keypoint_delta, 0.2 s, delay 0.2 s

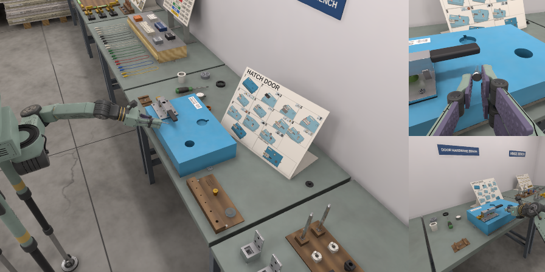R -217 910 1110, 92 38 10, 11 1 -99, 12. Base. Camera 1042, 0 67 74, 100 0 0

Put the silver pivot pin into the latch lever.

R445537561493437559507436572 B500500500
